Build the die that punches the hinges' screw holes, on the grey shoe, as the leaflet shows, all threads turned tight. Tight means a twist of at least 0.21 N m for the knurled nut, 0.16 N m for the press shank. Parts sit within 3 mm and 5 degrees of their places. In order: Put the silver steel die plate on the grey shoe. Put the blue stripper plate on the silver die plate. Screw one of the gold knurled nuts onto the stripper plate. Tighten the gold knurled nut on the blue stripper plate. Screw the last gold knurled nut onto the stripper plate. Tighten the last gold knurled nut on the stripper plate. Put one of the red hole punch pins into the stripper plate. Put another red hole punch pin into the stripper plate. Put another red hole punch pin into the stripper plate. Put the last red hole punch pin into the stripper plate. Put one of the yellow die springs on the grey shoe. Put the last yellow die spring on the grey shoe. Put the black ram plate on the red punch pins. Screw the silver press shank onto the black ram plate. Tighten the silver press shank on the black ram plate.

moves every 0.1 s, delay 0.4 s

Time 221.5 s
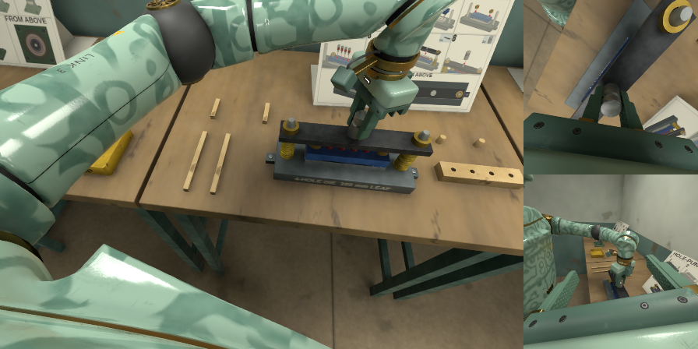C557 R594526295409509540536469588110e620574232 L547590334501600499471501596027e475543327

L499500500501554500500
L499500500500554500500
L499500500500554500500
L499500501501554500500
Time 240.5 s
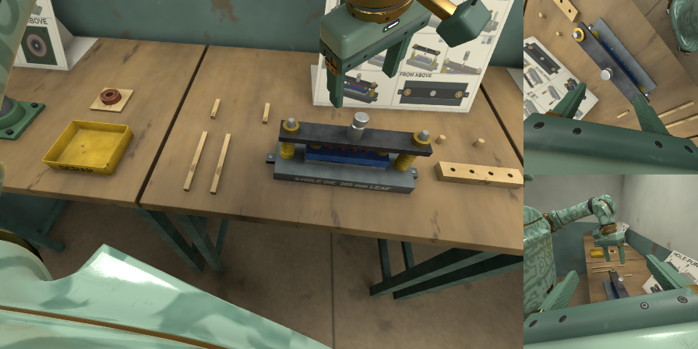C557 R594526295409509540536469588110e620574232 L536563326529593522415536462080e449509328

hold
hold
hold
hold
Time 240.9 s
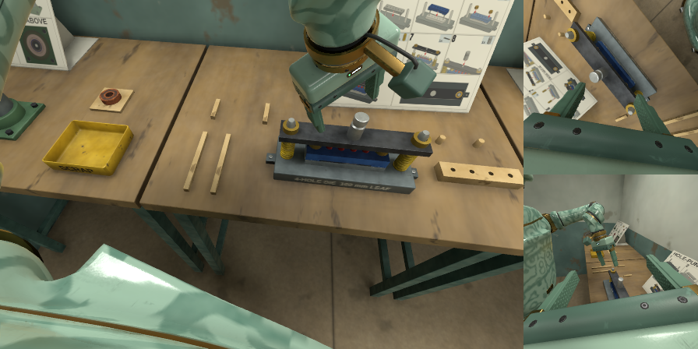C557 R594526295409509540536469588110e620574232 L534568324534590526417542464080e445513330

hold
hold
hold
hold
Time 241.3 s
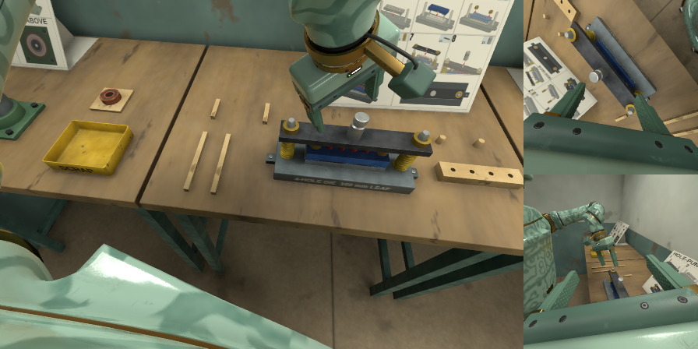C557 R594526295409509540536469588110e620574232 L534568324534591526417541464080e445513330

hold
hold
hold
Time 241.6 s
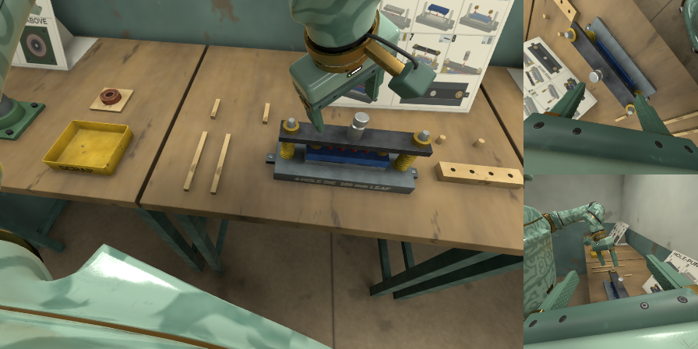C557 R594526295409509540536469588110e620574232 L534568324534591526417541464080e445513330

hold
hold
hold
hold
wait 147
done
